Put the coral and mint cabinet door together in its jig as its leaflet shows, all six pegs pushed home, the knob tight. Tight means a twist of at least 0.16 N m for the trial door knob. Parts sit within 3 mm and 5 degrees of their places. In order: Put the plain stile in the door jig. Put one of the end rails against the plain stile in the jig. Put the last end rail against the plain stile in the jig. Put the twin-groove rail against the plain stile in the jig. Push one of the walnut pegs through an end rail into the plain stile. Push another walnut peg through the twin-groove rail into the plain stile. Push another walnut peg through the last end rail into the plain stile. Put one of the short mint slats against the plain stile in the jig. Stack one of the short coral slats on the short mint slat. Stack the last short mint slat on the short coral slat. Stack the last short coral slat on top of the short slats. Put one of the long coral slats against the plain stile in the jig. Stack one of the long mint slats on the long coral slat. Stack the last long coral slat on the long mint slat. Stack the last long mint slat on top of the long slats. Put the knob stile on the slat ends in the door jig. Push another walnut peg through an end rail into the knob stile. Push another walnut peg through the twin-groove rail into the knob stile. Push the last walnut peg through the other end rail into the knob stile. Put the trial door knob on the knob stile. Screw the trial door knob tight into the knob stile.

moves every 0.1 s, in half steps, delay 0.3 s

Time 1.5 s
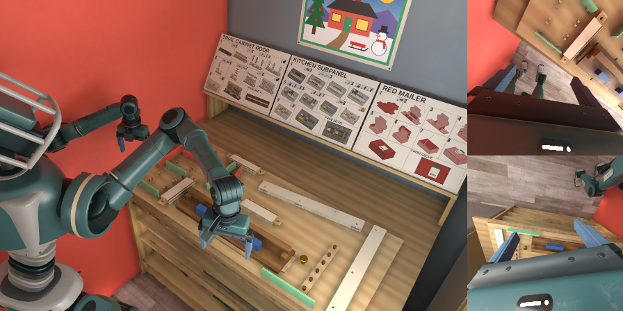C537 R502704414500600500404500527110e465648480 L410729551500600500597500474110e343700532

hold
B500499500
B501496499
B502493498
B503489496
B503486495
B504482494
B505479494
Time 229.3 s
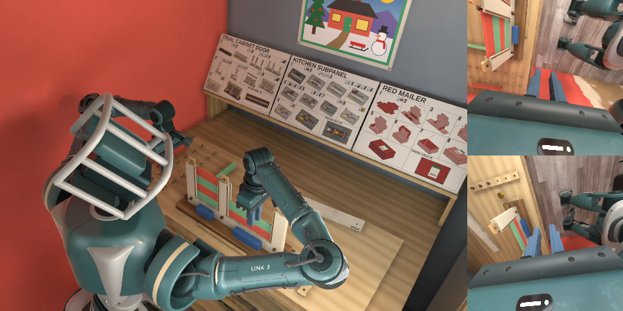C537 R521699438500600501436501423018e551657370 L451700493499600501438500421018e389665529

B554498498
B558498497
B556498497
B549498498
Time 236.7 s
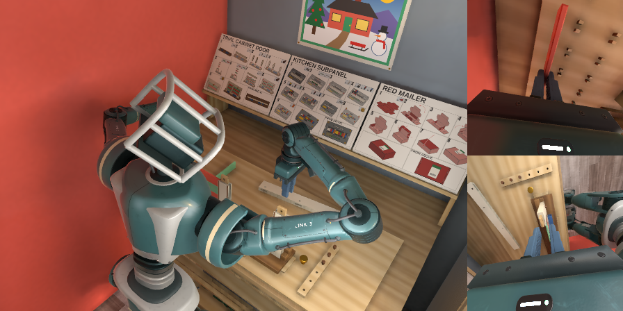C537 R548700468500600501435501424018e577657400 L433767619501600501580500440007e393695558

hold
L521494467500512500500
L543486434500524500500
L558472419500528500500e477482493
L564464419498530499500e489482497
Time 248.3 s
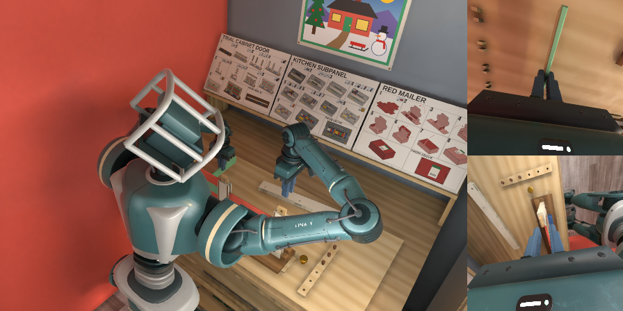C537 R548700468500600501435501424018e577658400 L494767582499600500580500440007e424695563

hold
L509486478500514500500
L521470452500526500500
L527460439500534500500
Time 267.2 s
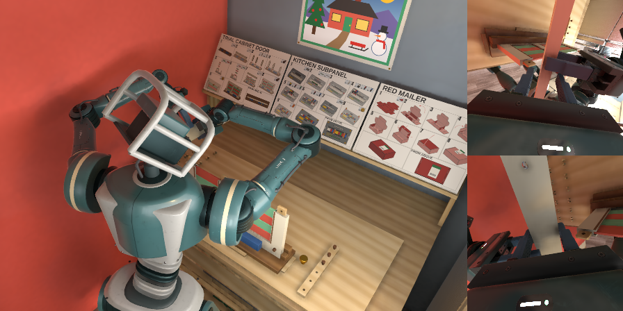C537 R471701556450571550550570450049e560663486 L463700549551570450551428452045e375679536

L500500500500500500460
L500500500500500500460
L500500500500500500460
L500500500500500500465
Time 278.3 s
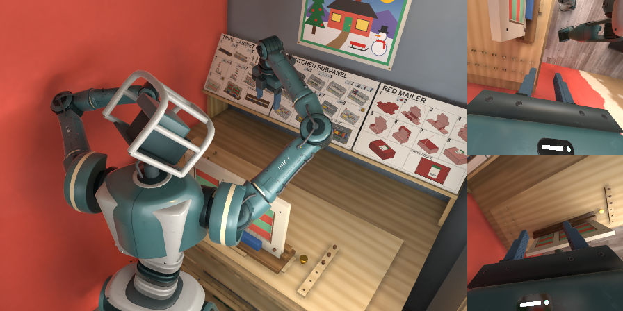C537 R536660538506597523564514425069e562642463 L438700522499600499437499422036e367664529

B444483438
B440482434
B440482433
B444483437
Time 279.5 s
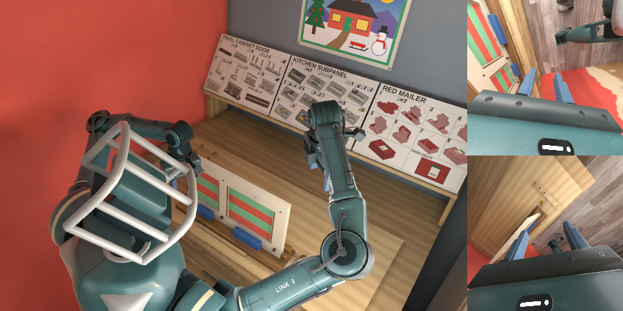C537 R563659439515597519529514405069e558642364 L467700464499600501411499454036e405664500

hold
hold
hold
R511508524503512505460
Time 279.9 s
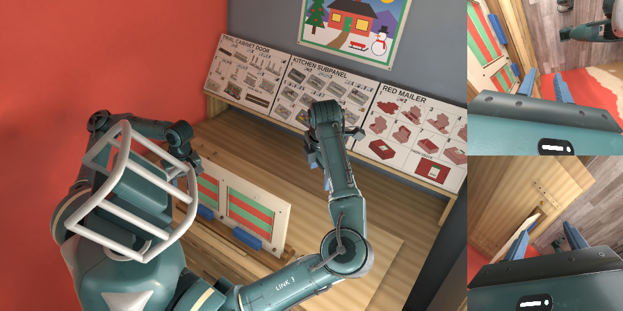C537 R563660440515597519529514405069e558642365 L467700465499600500411499454036e404664500

R522522546503526509460
R526554554505534512460
R523582547505536512468
R523596536507536512500e520536508
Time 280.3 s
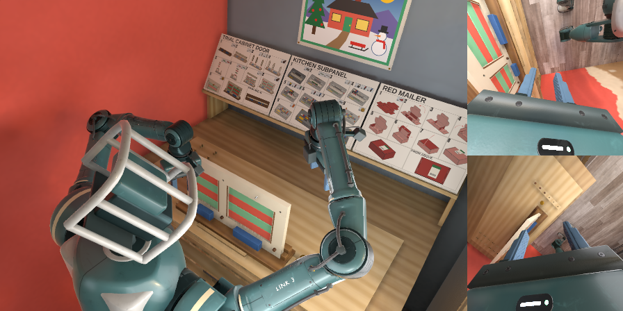C537 R565661443514597519523516404063e558643368 L467700464499600500411499454036e404664500

R518598530507534512500e520534504
R517602526504536514500e520538504
R518604524504536514500e521544506
R518602522504536514500e519544506
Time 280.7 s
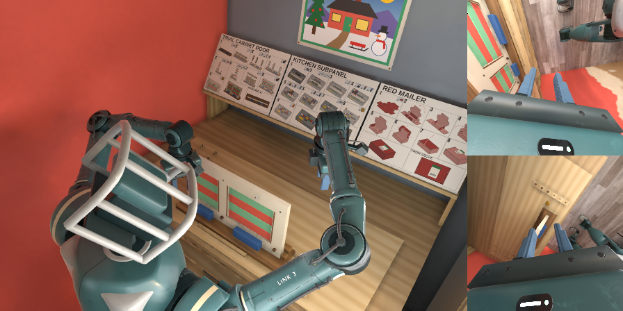C537 R570681454509598520492520402027e561650372 L467700465499600500411499454036e404664500

R519602520504536514500e516542509
R518602518502536513500e514542508
R518604516502536513500e514544510
R519602514502534513500e511544512
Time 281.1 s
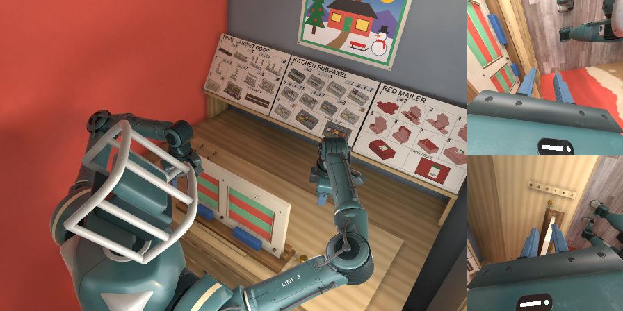C537 R574700458505598520468521408027e565659373 L467700465499600500411499454036e404664500

R519604512502536513500e509546511
R519604512500536513500e506548514
R520604510500536513500e505548518
R519602508500534513500e504550516
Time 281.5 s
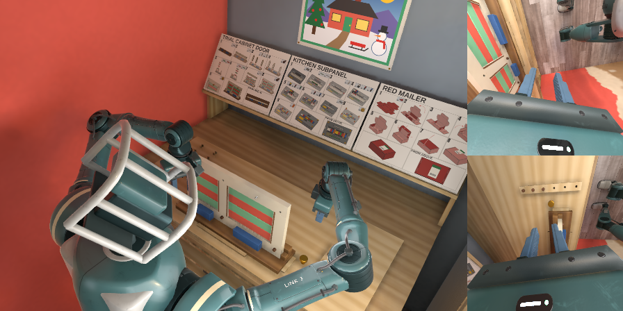C537 R578722461500598521443517420027e568669376 L467700465499600500411499454036e404664500

R520602504500534515500e502554515
R522604503500536515500e499552518
R523602501500536515500
R520592498498532512500
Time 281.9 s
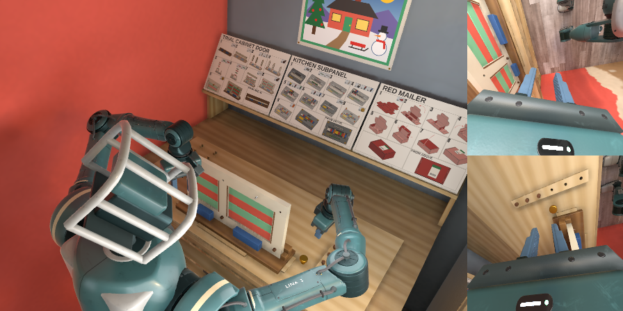C537 R582745463496598521422511438027e568680380 L467700465499600500411499454036e404664500

R518580497499528510500
R511546499500516506500
R504516499
hold
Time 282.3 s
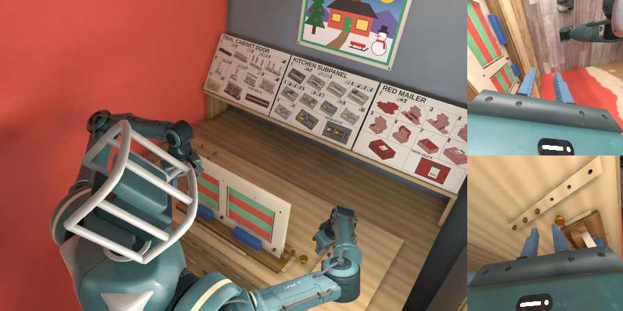C537 R587766463492597522409501459027e567692384 L467700465499600500411499454036e404664500

hold
hold
hold
R500498500
R499498502
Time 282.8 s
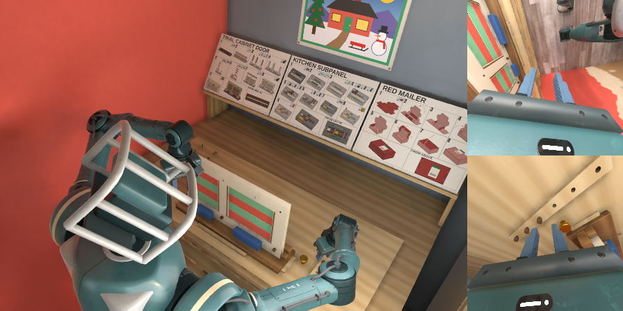C537 R588770463491597523407500464027e567693384 L467700465499600500411499454036e404664500

hold
hold
hold
R510520503499502498500
R519538506499504498500
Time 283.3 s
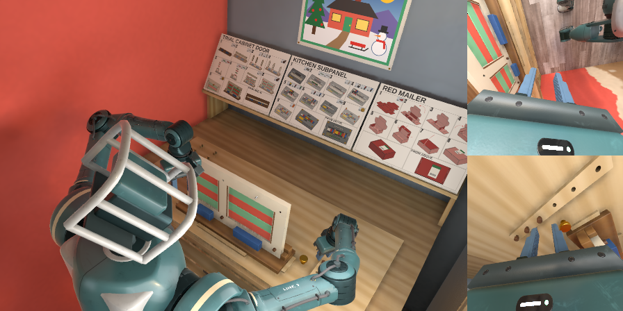C537 R588770463491597523407500464027e567693384 L467700465499600500411499454036e404664500

R513546504
R504540501
R500524500
hold
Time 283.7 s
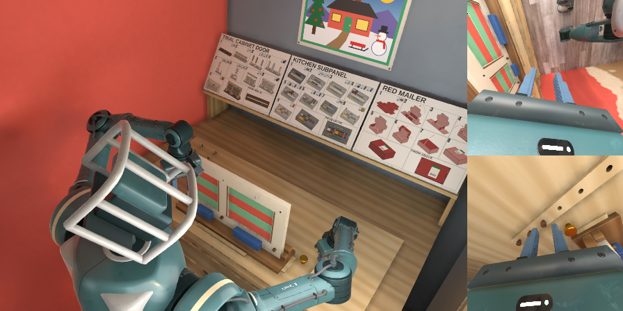C537 R591776464492597522406500465027e565698387 L467700465499600500411499454036e404664500

hold
R500500500500500500473
hold
hold
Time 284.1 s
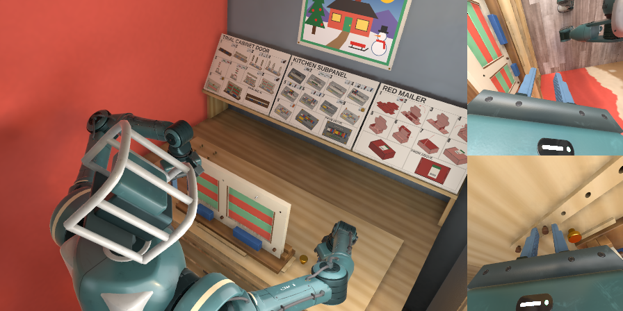C537 R591779464492597522406501465025e564700388 L467700465499600500411499454036e404664500

hold
hold
R500488500
R500476500
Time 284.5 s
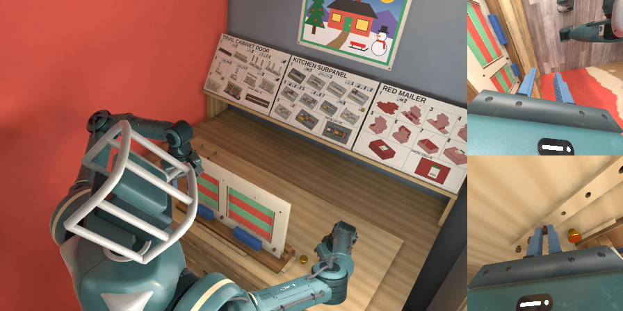C537 R591779464492597522406501465011e564700388 L467700465499600500411499454036e404664500

R500460500e507468490
R500454500
R500468500
R500490500500500500500
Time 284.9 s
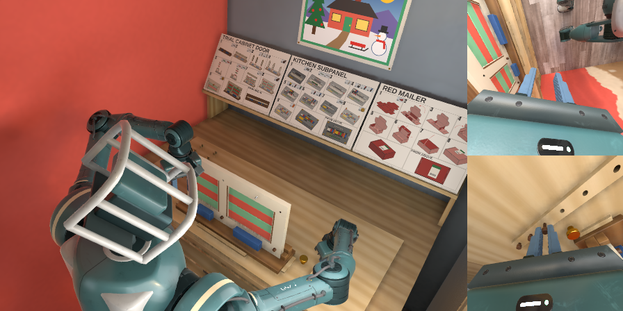C537 R591775464492597522406501465011e565696387 L467700465499600500411499454036e404664500

hold
hold
R491496495506490493500
R481492488510480486500
R474486484514476481500
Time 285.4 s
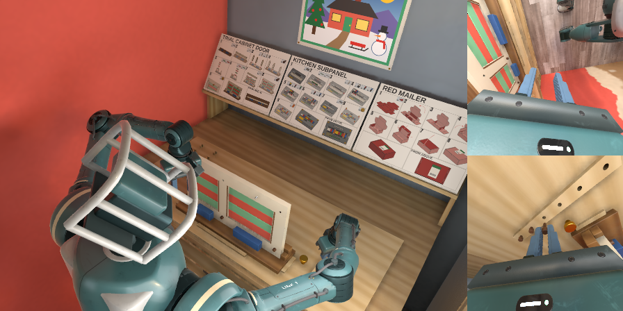C537 R591770464493597522406501465011e566694386 L467700465499600500411499454036e404664500

R471484485514474481500
R471486485512472481500
R473486486511474478500
R473484486511474478500e507472469
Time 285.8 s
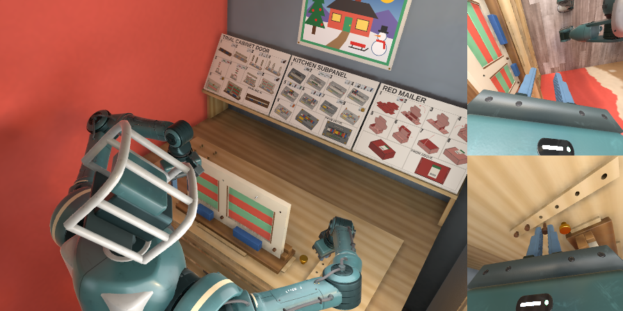C537 R586768461499596529413514453011e570689376 L467700465499600500411499454036e404664500

R471484485511474478500
R471484485509474478500
R471484487509474476500
R472482487509476476500
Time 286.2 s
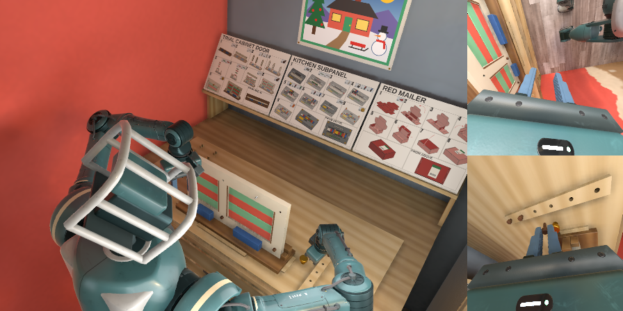C537 R580765458508592538428532439011e572684368 L467700465499600500411499454036e404664500

R472482487508476475500
R472482489506476473500
R472482489506476473500
R472480489506476473500
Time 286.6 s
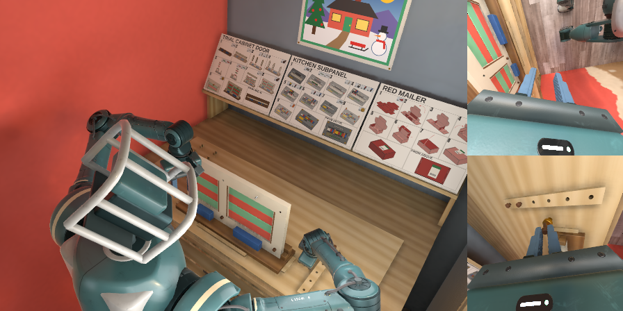C537 R574762456517587546447547429011e572681363 L467700465499600500411499454036e404664500

R472480489506478473500
R471480491504478472500
R471478493504478472500
R470476495503480470500
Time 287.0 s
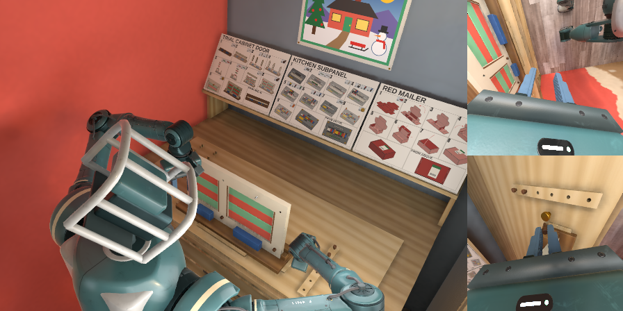C537 R568757453525581553472559424011e573680359 L467700465499600500411499454036e404664500

R472476496503480470500e497494510
R472476496503480470500e496490513
R471476498501482469500e497496516
R471474500501482469500e500502513
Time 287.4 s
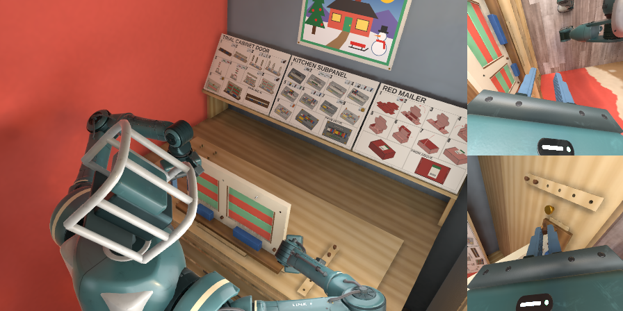C537 R561753452534573559497564423011e573680359 L467700465499600500411499454036e404664500

R473474500499482468500e500508513
R474472503499484468500e498506520
R474474505500486466500e497496530
R475472507500486466500
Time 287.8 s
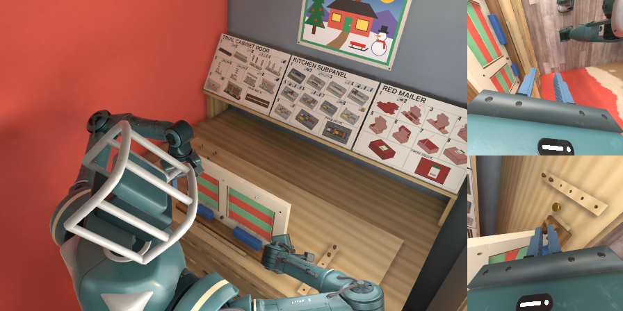C537 R555747451541564565523562425011e572679362 L467700465499600500411499454036e404664500

R476470510498486466500
R478470512498486466500
R479470515497488468500
R480470517495490467500
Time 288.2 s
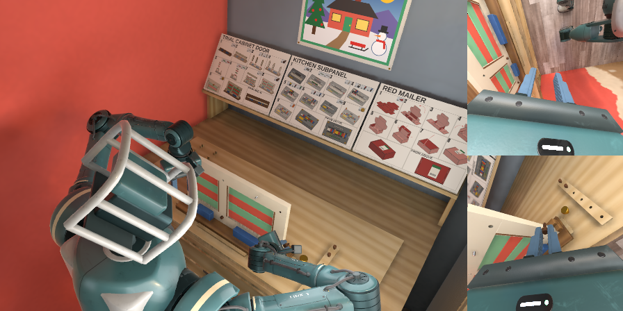C537 R550741453548554569546552428011e571678369 L467700465499600500411499454036e404664500

R483470522496490465500
R487470523496490465500
R488470526496490465500
R490472526494492465500
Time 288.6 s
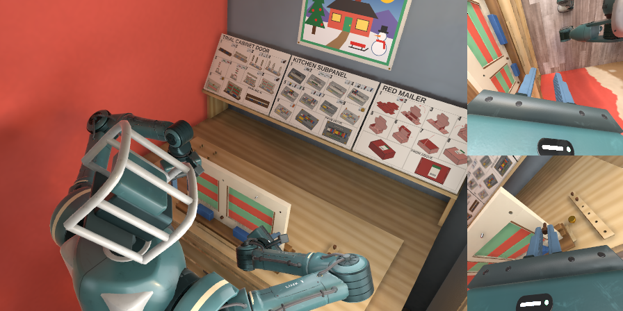C537 R545734457555542572565533431011e568674379 L467700465499600500411499454036e404664500

R492474527494494465500e471474548
R496476528495496467500
R497478524496496472500
R498488514496498484500
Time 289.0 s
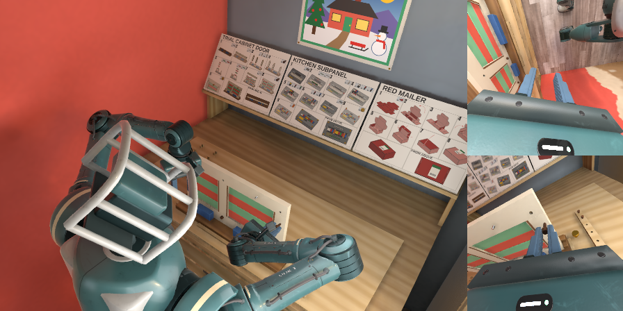C537 R543728462560530574575512435011e563669389 L467700465499600500411499454036e404664500

R499496504
hold
hold
hold
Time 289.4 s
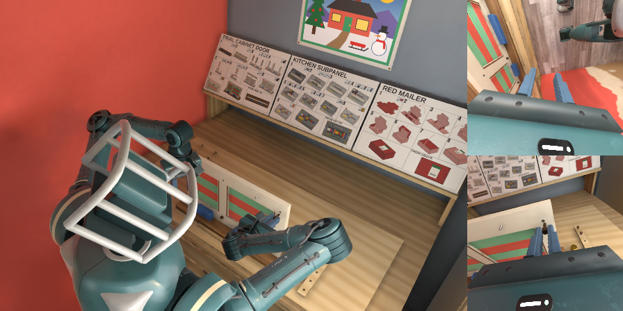C537 R542724466562524574577500436011e559667394 L467700465499600500411499454036e404664500

hold
hold
R500502500
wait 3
R502500507501498498500
R505498512502498499500
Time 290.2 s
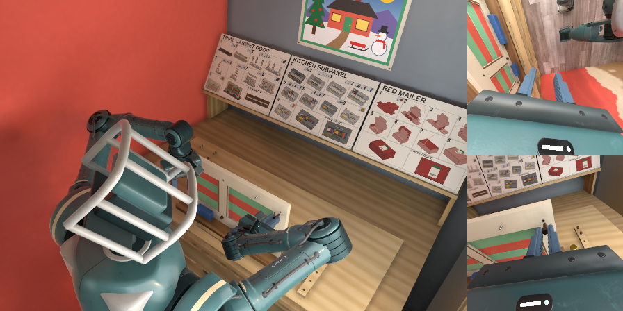C537 R542725466562524575577500436011e559667394 L467700465499600500411499454036e404664500

R507498512
R507498512e509512492
R509500511500498500500e512518487
R510500509e512516487
R507500511
